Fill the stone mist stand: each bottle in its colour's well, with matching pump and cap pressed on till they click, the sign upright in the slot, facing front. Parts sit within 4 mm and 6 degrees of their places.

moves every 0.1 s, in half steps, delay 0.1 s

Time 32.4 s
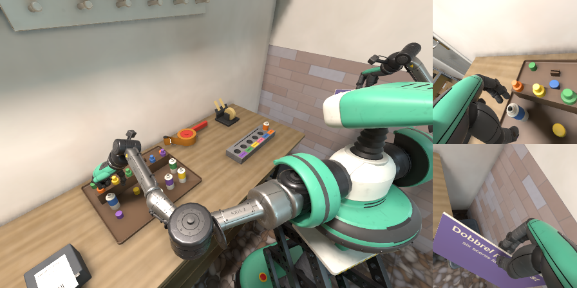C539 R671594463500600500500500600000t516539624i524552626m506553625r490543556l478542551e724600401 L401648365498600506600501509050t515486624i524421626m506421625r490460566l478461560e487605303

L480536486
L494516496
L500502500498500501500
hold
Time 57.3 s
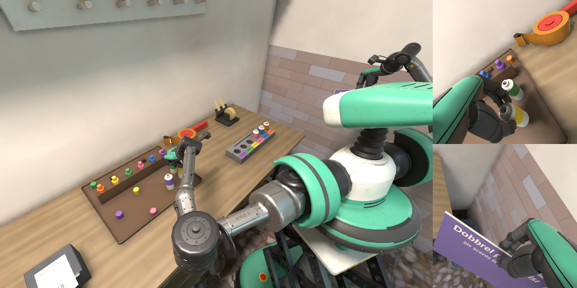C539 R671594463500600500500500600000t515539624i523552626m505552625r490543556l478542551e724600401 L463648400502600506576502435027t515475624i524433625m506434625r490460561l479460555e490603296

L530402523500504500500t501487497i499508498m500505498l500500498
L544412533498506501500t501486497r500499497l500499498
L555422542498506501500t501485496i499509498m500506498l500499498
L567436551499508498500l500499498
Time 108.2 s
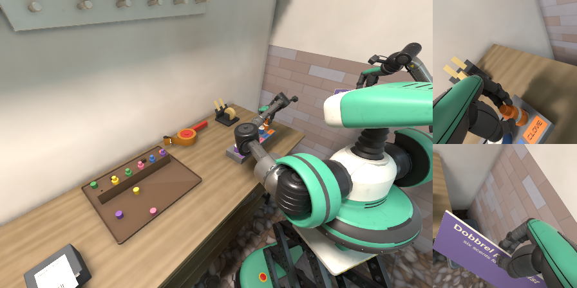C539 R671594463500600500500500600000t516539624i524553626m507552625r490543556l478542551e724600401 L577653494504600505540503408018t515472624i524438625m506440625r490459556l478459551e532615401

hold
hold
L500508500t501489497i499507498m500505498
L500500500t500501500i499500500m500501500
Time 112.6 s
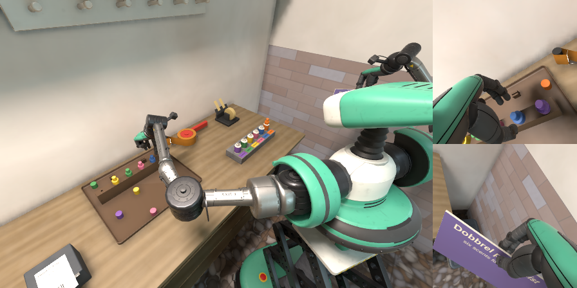C539 R671594463500600500500500600000t516539624i524553626m507552625r490543556l478542551e724600401 L426648418500600500581500441043t514482624i524425626m506425625r490460566l478461560e481610326

hold
hold
hold
hold
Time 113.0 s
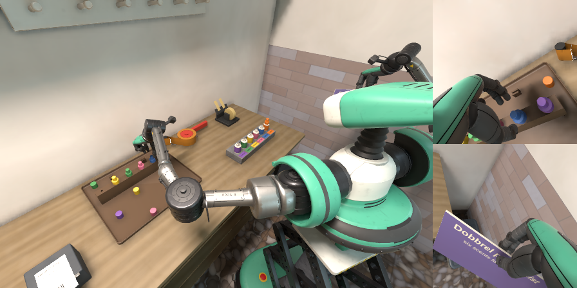C539 R671594463500600500500500600000t516539624i524553626m507552625r490543556l478542551e724600401 L426649418500600500581500441043t514482624i524425626m506425625r490460566l478461560e481610326

L502510499t501495500i500504499m500504500
Rt503518493 L502520499500498500500t501494499i499504499m500502499r500500499
L501524497t500498500i500503500m500501500r500499500
L501524497t500499500m500501500
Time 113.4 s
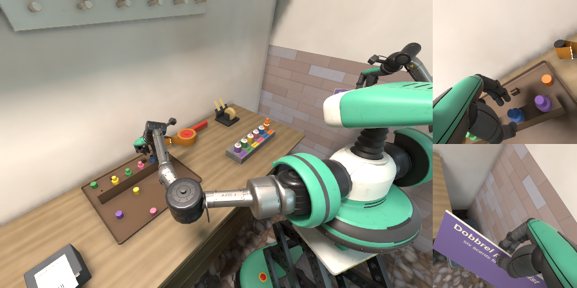C539 R671594463500600500500500600000t516539624i524553626m507552625r490543556l478542551e724600401 L426653418500600500582500442035t515478624i524428625m506427624r490460566l478461560e481611326

L502528499t500493499i500503500m500504500r500500499l501500499
L502530499t500497500i500504500m500504500r500501500l501500500
L500520500t500497501i500505500m500504501
Lt500499501i500505500m500504501r500500501
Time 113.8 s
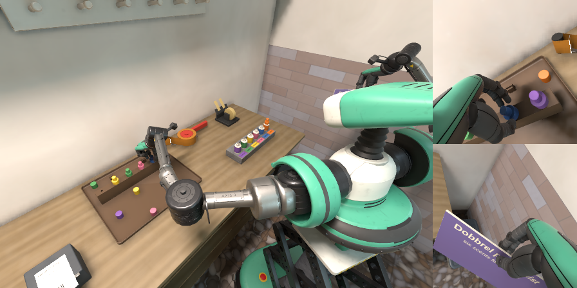C539 R671594463500600500500500600000t516539624i524553626m507552625r490543556l478542551e724600401 L426658417500600500582500442028t515475624i524432625m506431625r490460566l479461559e481611325

Lt500497500i500505500m500504500
Lt500495500i500505500m500505500
L500500500t500498500i500501500m500505500
Lt500501500m500505500
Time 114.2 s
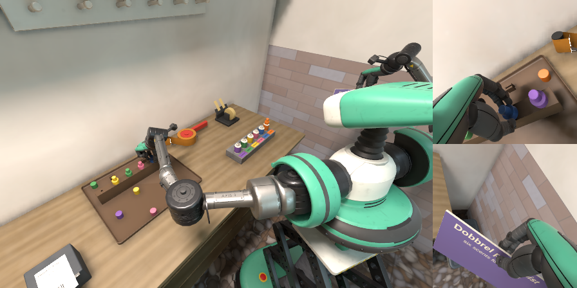C539 R671594463500600500500500600000t516539624i524553626m507552625r490543556l478542551e724600401 L426658417500600500582500442022t515473625i524436626m506436626r490460566l479461560e481612325

Lm500505500
Lt501491498i499505499m500503499r500500499
Lt502481495i499509498m500505497r500500497l500500498
Lt501483496i499507498m500503497
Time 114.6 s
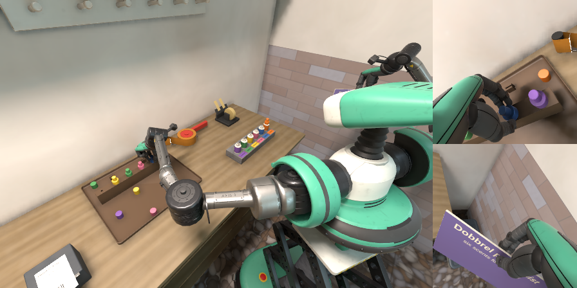C539 R671594463500600500500500600000t516539624i524553626m507552625r490543556l478542551e724600401 L426659417500600500582500442019t515472624i524437626m506438625r490460565l479461559e481612325

L500496500t501482495i499509497m500506497r500500497l501500497
L500476500t502484495r500500497
L500450500r500500497l501499497
L500432500r500500497
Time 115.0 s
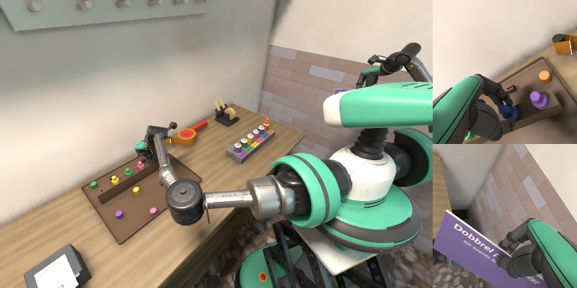C539 R671594463500600500500500600000t516539624i524553626m507552625r490543556l478542551e724600401 L426654418500600500582500442018t514471624i525437625m506438625r490460562l479461556e481611325

L503424501e498482507
L517418507r500499497l500500498
L536414517500502500500
L561428529500506500500t503484495i498510497m500508497r500499497l500500498
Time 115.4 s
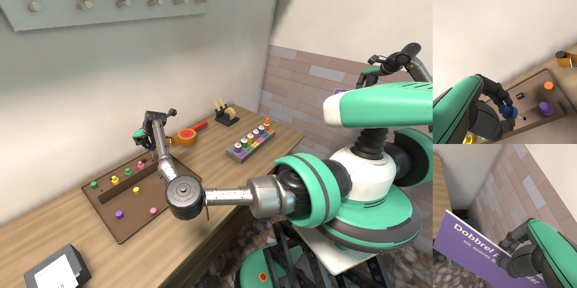C539 R671594463500600500500500600000t516539624i524553626m507552625r490543556l478542551e724600401 L430637419500600500581500442018t514471624i525437625m506438625r490459558l479460553e481608327

L579444538500508500500t503481495i498511497l500499498
L589460542502508499500t503479493i497512496m499510496r500499498
L595470545501508497500t503478493l500499499
L597478546499510498500r499498499l500499499
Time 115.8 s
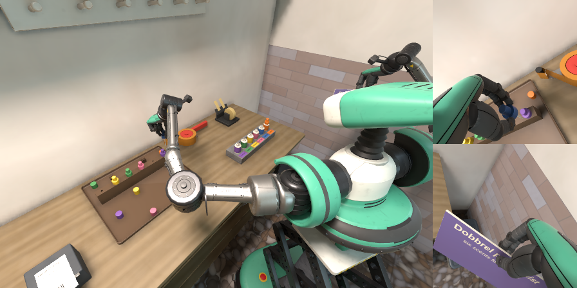C539 R671594463500600500500500600000t516539624i524553626m507552625r490543556l478542551e724600401 L448627428500600501578501437018t515470624i524437625m506439625r490459556l479459551e481607332

L597482546499510498500i498513496m500509496
L597486546501510497500e502494535
L597488546502510499500
L599490545502510499500
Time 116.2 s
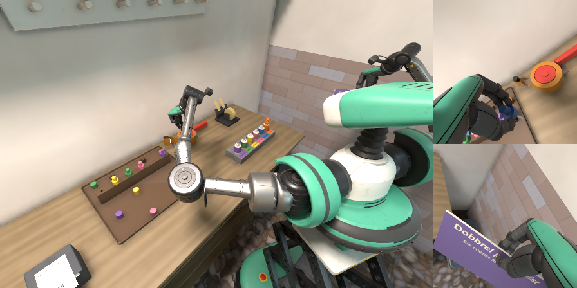C539 R671594463500600500500500600000t516539624i524553626m507552625r490543556l478542551e724600401 L469624438500600502573501432018t515471624i524437626m506439625r490457556l478458551e481606340

L599494545501510497500
Rt501518493m499492496 L599494545501510497500
L598494548500508500500
L598496548500508500500e518492562
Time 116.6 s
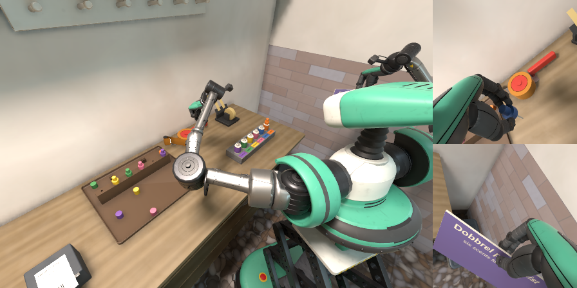C539 R671594463501600500500500600000t516539624i524553626m506552625r490543556l478542551e724600401 L493622449501600502568501426018t515471624i524437626m506439625r490457556l478458551e484607352

L599498545501510497500
L599498545501510497500
L599500545502510499500
L599500545502510499500
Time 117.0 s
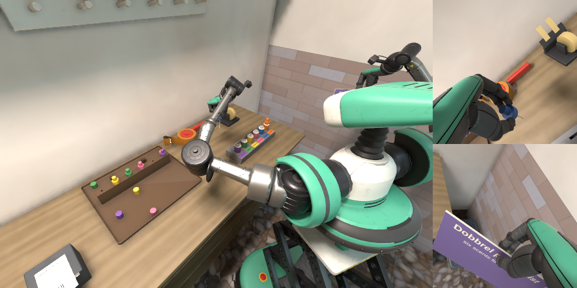C539 R671594463501600500500500600000t516539624i524553626m506552625r490543556l478542551e724600401 L511622458502600503563501422018t515471624i524437626m506439625r490457556l478458551e489606366

L597500546502508499500e537492563
L597502546502508499500e544490565
L599504545502510499500e547494562
L599506545502510499500e551496558
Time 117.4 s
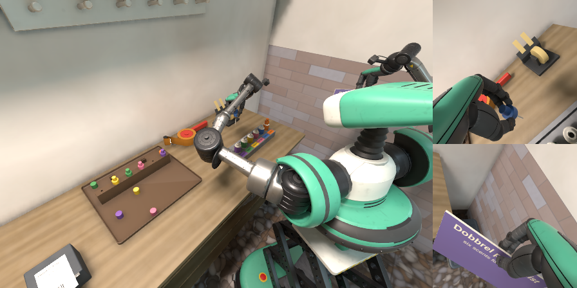C539 R671594463500600500500500600000t516539624i524553626m506552625r490543556l478542551e724600401 L533623468502600503558501418018t515471624i524437626m506439625r490457556l478458551e499604379

L599510545502510499500e557496558
L597512546501510497500e560498555
L597514546504510499500e562498550
L594524543
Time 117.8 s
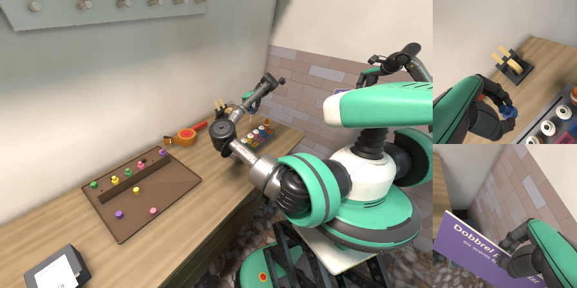C539 R671594463501600500500500600000t516539624i524553626m506552625r490543556l478542551e724600401 L556626479503600504551502414018t515471624i524437626m506439625r490457556l478458551e512603391

L588532539502504499500
L563544527
L533548514
L510532505
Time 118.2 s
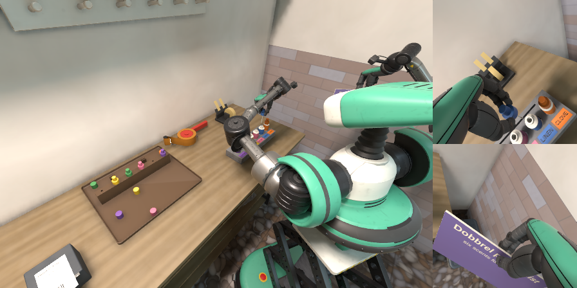C539 R672594463500600500500500600000t516539624i524553626m506552625r490543556l478542551e724600401 L567634484503600504550502413018t515471624i524437626m506439625r490457556l478458551e522607398

hold
hold
hold
L501510497
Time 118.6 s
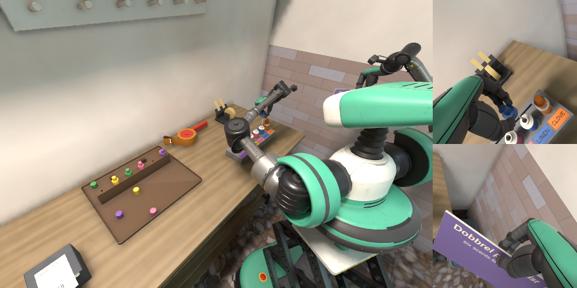C539 R671594463500600500500500600000t516539624i524553626m506552625r490543556l478542551e724600401 L568636484503600504550502413018t515471624i524437626m506439625r490457556l478458551e522607398

L503524497
L503540497
L501550497
L502550499e494518496
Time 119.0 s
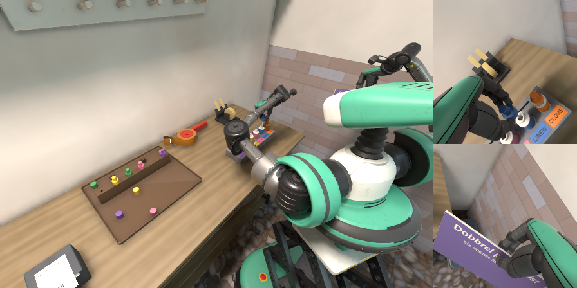C539 R671594463500600500500500600000t516539624i524553626m506552625r490543556l478542551e724600401 L568645483503600504550502413018t515471624i524437626m506439625r490457556l478458551e521611397

L502542499
L499524498
L499508498t502478493i498513495m500508497
hold
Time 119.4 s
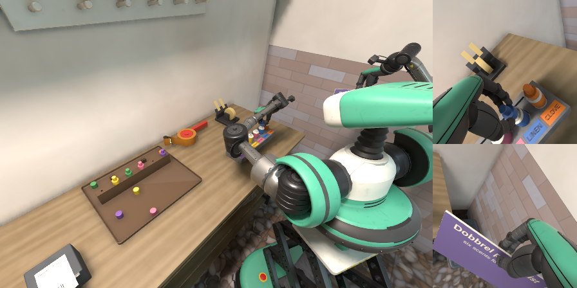C539 R671594463500600500500500600000t516539624i524553626m506552625r490543556l478542551e724600401 L568649483503600504550502413018t515471624i524437626m506439625r490457556l478458551e521613397

hold
L500504500
L500512500
L500516500
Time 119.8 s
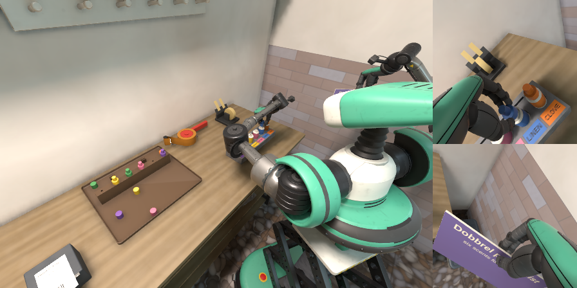C539 R671594463500600500500500600000t516539624i524553626m506552625r490543556l478542551e724600401 L568651483503600504550502413018t514471624i524437625m506438625r490457556l478458551e521614397

L500516500
L500522500
L500526500
L498524501
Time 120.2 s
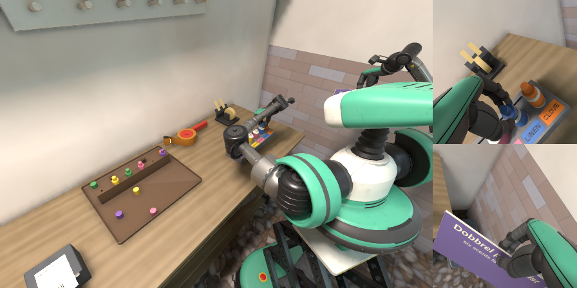C539 R671594463500600500500500600000t516539624i524553626m506552625r490543556l478542551e724600401 L569652483503600506550503413018t514472624i524438625m506439624r490457556l478458551e521615397

L497520499
Lt504477492m500507498
hold
L498516501
L498502501
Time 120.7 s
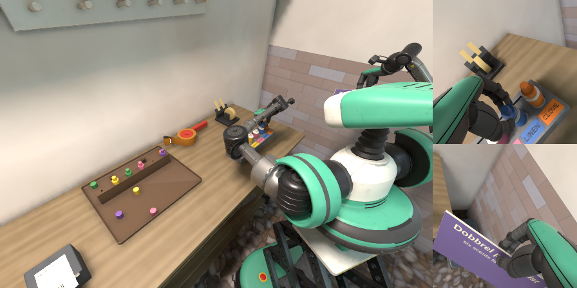C539 R671594463500600500500500600000t516539624i524553626m506552625r490543556l478542551e724600401 L569652483503600506550503413018t514472624i524438625m506439624r490457556l478458551e521615397

L498486501
L498486501
hold
hold
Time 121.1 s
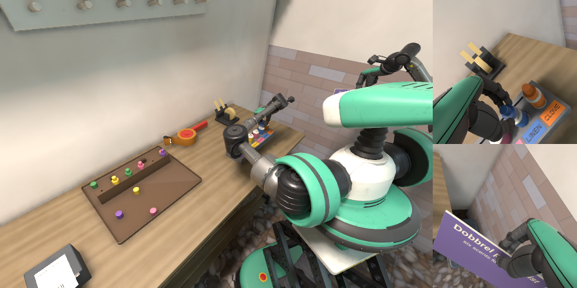C539 R671594463500600500500500600000t516539624i524553626m506552625r490543556l478542551e724600401 L568650484503600504550502413019t514471624i524437625m506438625r490457556l478458551e521614397

hold
L498498501498500494500
L498498501496500489500
L497498499493500487500
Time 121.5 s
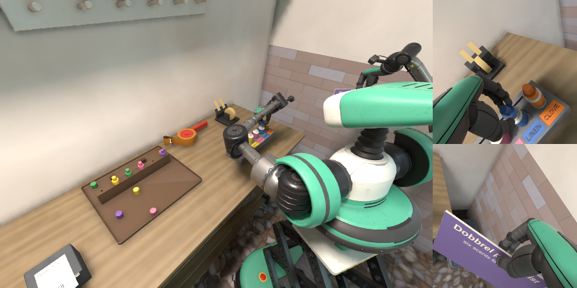C539 R671594463500600500500500600000t516539624i524553626m506552625r490543556l478542551e724600401 L568650484507600503550499414019t514471624i524437625m506438625r490457556l478458551e520615396

L497500499493500487500
L496500499495500487500
L496500501496500489500t505477493
hold
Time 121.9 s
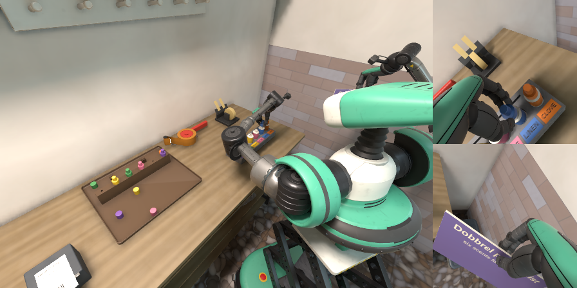C539 R671594463500600500500500600000t516539624i524553626m506552625r490543556l478542551e724600401 L568650483516599499550491414019t514471624i524437625m506438625r490457556l478458551e519616396

hold
hold
L501500497
L501502497
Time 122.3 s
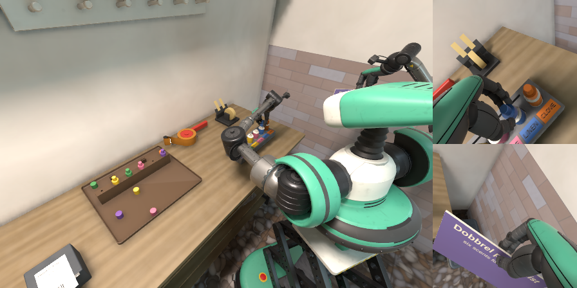C539 R671594463500600500500500600000t516539624i524553626m506552625r490543556l478542551e724600401 L568650483517599499549490414019t515471624i524437625m506438625r490457556l478458551e520616396

L499504498
L498504501m499509496
L498506501
L498506501
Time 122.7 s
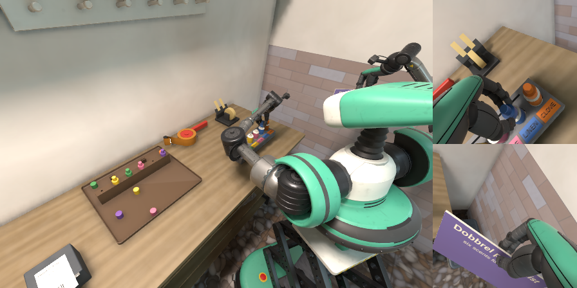C539 R671594463500600500500500600000t516539624i524553626m506552625r490543556l478542551e724600401 L568651483517599499550491414019t515471624i524437625m505438625r490457556l478458551e519616396

L497508499
L499510498
L500512500
hold
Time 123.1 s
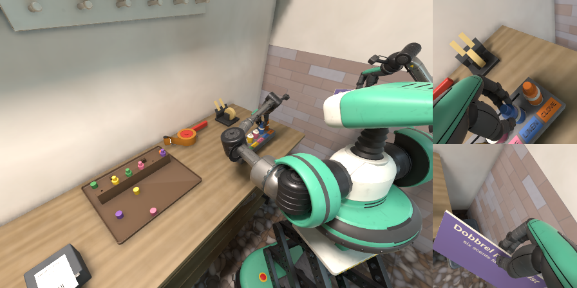C539 R671594463500600500500500600000t516539624i524553626m506552625r490543556l478542551e724600401 L568653483517599499550491414018t515471624i524437625m505438625r490457556l478458551e519617395

Lt502485496i498511497m501505498
hold
hold
Lt502484495
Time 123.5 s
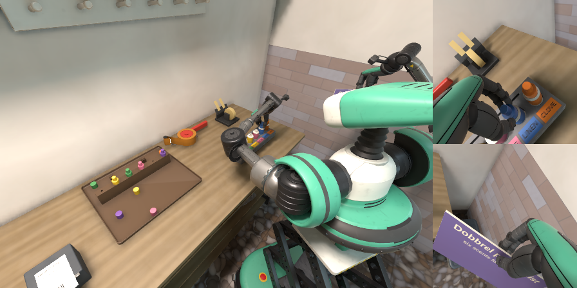C539 R671594463500600500500500600000t516539624i524553626m506552625r490543556l478542551e724600401 L568653483517599499550490414019t515472625i524437625m506438625r490457556l478458551e519617395

Lt502488497i499508498m500504499
Lt501496499i500503499m500501499
Lt500501500i500499500m500499500
Lt500501500m500499500
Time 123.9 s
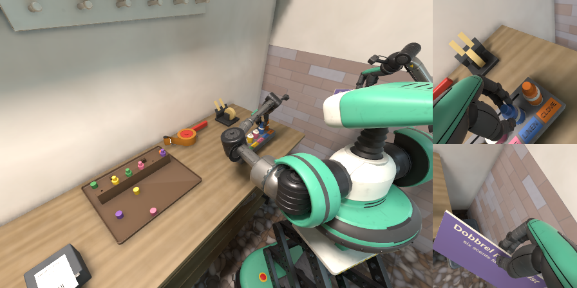C539 R671594463500600500500500600000t516539624i524553626m506552625r490543556l478542551e724600401 L568653483517599499550490414021t515472625i524436626m506437625r490457556l478458551e519617395

Lt500502500i499498500m500498500
Lt500502500i500498500m500497500
Lt500505500i500494500m500493500r500501501l500501501
Lt500505500i500494500m500492500r500501502
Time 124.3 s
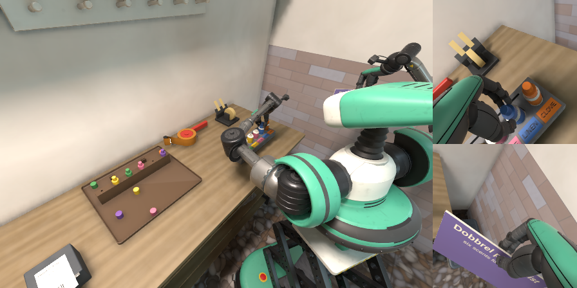C539 R671594463500600500500500600000t516539624i524553626m506552625r490543556l478542551e724600401 L568653483517599499550490414027t515475625i524432626m506434626r490457556l478458551e519617395

Lr500502506l500501504
Lt500501500m500498500r500501504l501503505
Lr500502504l501501506
Lr500502503
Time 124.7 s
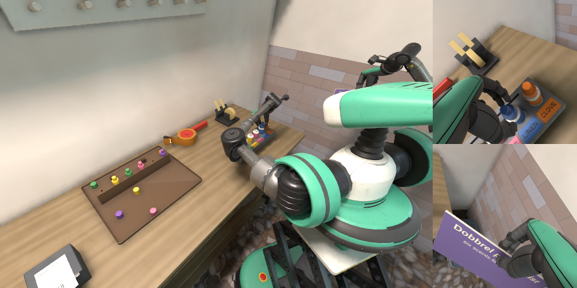C539 R671594463500600500500500600000t516539624i524553626m506552625r490543556l478542551e724600401 L568653483517599499550490414036t515479625i524428626m506428626r490460561l478461556e519617395

Lr500501503l500499503
L501500497501500504500l500500502e498490501
L501500497503500509500r500500502
L502498499507500513500r500499502
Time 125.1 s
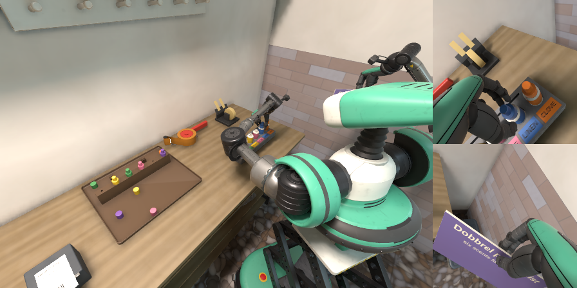C539 R671594463500600500500500600000t516539624i524553626m506552625r490543556l478542551e724600401 L568653483513599500550493414035t515478625i524428626m506428626r490461564l478461559e519616396

L504496499507502514500
L501498497507502513500
L501498497504500511500
hold
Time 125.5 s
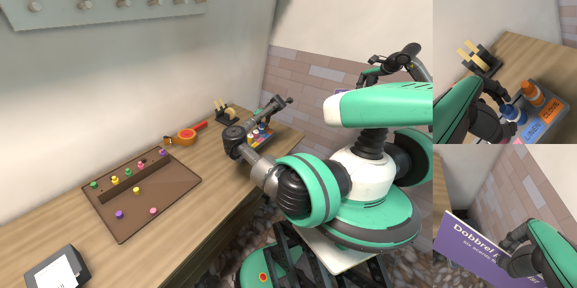C539 R671594463500600500500500600000t516539624i524553626m506552625r490543556l478542551e724600401 L568653483504600504549502413035t515478625i524428626m506428626r490460566l478461559e520615396

hold
hold
Lt500494500i500506500m500506500
hold
L500500500t500494500i500506500m500506500
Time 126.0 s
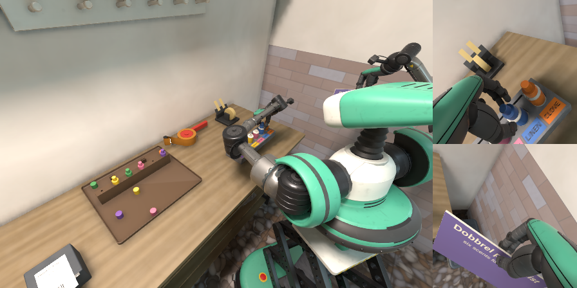C539 R671594463500600500500500600000t516539624i524553626m506552625r490543556l478542551e724600401 L568652483503600504550502413030t515476625i524431626m506431626r490460566l478461559e520615396

Lt500495500i500506500m500506500
Lt500495500i500506500m500506500
Lt500500499i500501500m500506500
Lt501494499i499504499m500502499
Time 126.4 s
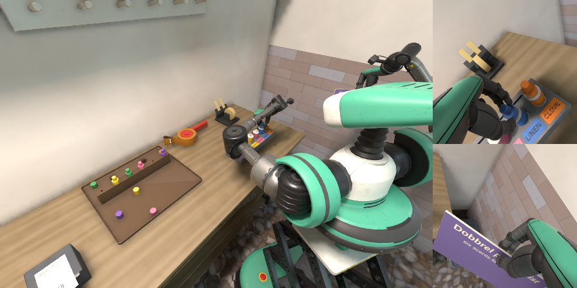C539 R671594463500600500500500600000t516539624i524553626m506552625r490543556l478542551e724600401 L568652483503600504550502413021t515472625i524436626m506438626r490460566l478461559e520615396

Lt502485496i499508498m500505497r500500498l501500498
Lt502477493i498511497m500508496r500500497
Lt502482495i499509497m500507497l501499497
Lt502482495i498511497m500508497r500500497
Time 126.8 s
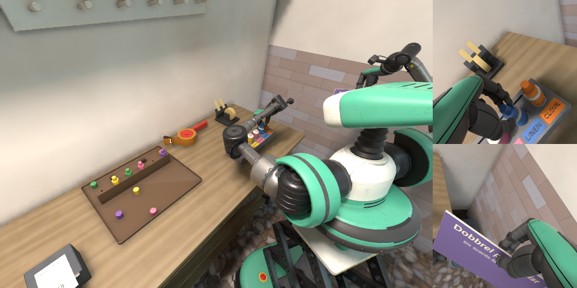C539 R671594463500600500500500600000t516539624i524553626m506552625r490543556l478542551e724600401 L568653483503600504550502413019t515471624i524436626m506438625r490460564l479461558e520615396

Lt502482494i498511496r500500497l501500498
Lt502481494l500500498
Lt502480494m499509496r500500497l500500498
Rt503518493i497490496m499491495 Li498511497l500500498
Li498512497r500499497l500499498
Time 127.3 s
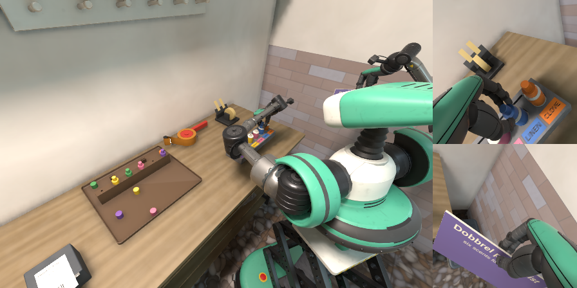C539 R671594463500600500500500600000t516539624i524553626m506552625r490543556l478542551e724600401 L568653483503600504550502413018t515471624i524436626m506438625r490460559l479460554e520615396

Lt503479493l500499498
L500502500i498513496r500499498l500499498
L500508500t503478493m500510496r500499498l500499498
L499512498
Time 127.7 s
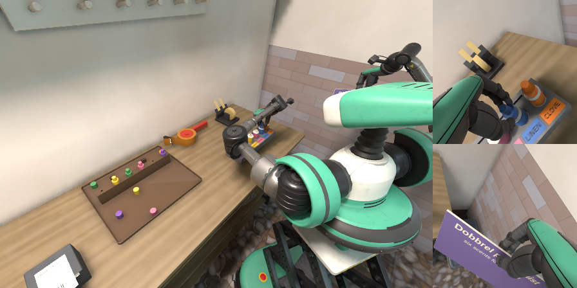C539 R671594463500600500500500600000t516539624i524553626m506552625r490543556l478542551e724600401 L568653483503600504550502413018t515471624i524436626m506439625r490459557l478459552e520615396

L499516498t503476491i498514495m499511495r500499499
L500518500r499498500
L500518500t503476492
Lm500510496
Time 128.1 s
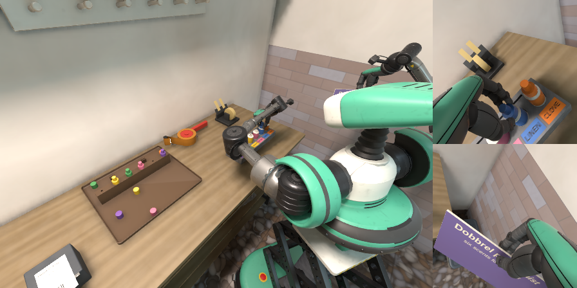C539 R671594463500600500500500600000t516539624i524553626m506552625r490543556l478542551e724600401 L568653483503600505550503413018t515470624i525437626m505439625r490457556l478458551e520615396

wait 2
L500506500t501488497i498507498m500505498
L500500500t500499500i500500501m499500500
L500500500t500501500i500499500m500499500
Lt500501500i500498500m500499500
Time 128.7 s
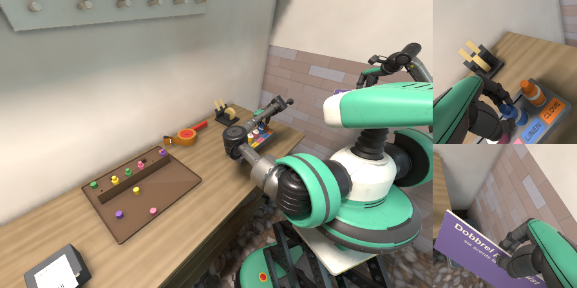C539 R671594463500600500500500600000t516539624i524553626m506552625r490543556l478542551e724600401 L568653483503600504550502413021t514473625i525435626m505438625r489457556l478458551e520615396

Lt500502499i500498499m500498499
Li500498500m500498500
Rt501518493i498489496 Lm500498500
Li500499500
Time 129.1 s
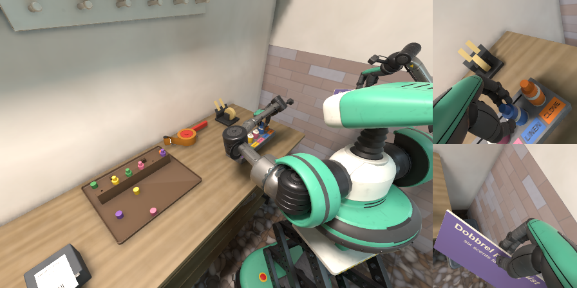C539 R671594463500600500500500600000t516539624i524553626m506552625r490543556l478542551e724600401 L568653483503600504550502413025t514474624i525433626m505436625r489457556l478458551e520615396

Lt500500501m500499500r500501502l500501501
L499492498t501503500i499496499m500495500r500502506l501503503
Rt502518493i497491497 L497468499t501508501i499492500m501490501r500501504l500501504
L489446493r501503504l501501503
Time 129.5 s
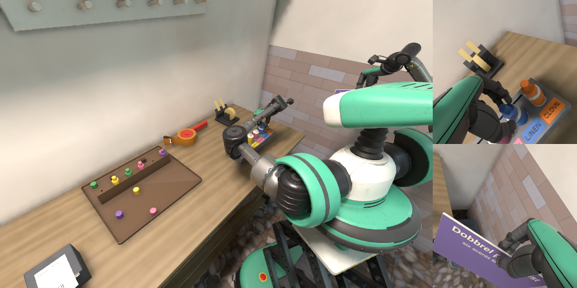C539 R671594463500600500500500600000t516539624i525552626m506552625r490543556l478542551e724600401 L568651483503600504550502413032t515477624i524429625m506430625r490459561l478460554e520614396

L458440479500498500500t500505500r501502504l500499504
L428446464500496500500m500498500r500501505l501501504e441478466
L407462454500492500500l501501504e430484453
L401474448498490501500e432492446
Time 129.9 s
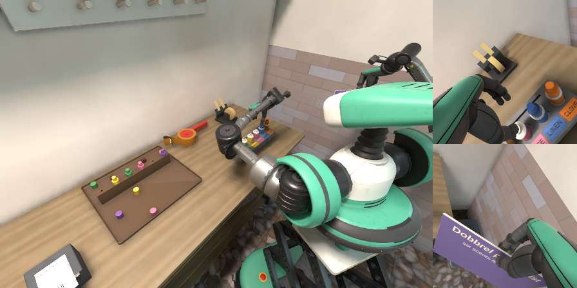C539 R671594463500600500500500600000t516539624i525552626m506552625r490543556l478542551e724600402 L555640477503600505552502415042t515482624i524425626m506425626r490460566l479461558e510610390

L398484447498490501500l500500501e434498441
L400490446498490501500e437498435
L401492448496490501500
L399490449496490501500
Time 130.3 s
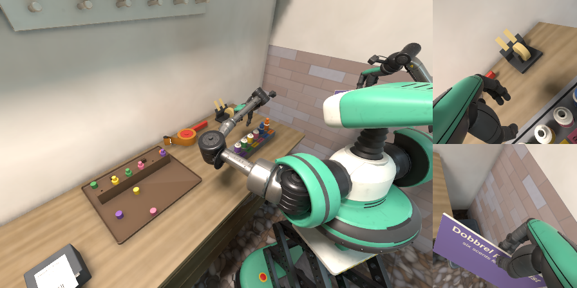C539 R671594463500600500500500600000t516539624i525552626m506552625r490543556l478542551e724600401 L533637466502600504559502419042t515482624i524425626m506425626r490460566l479461559e496610376

L399494449498488501500
L398494447498488501500
L398496447498490501500e462494422
L399498449498490501500
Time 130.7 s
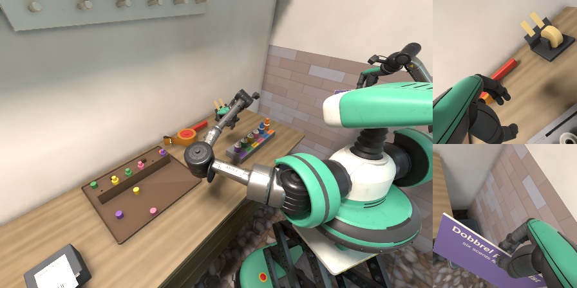C539 R671594463500600500500500600000t516539624i525552626m506552625r490543556l478542551e724600402 L511636455502600504565501424042t515482624i524425626m506425626r490460566l479461559e487610360

L399498449498490501500
L399498449498490501500
Ri497490496m499492496 L399498449498490501500
L399498449498490501500
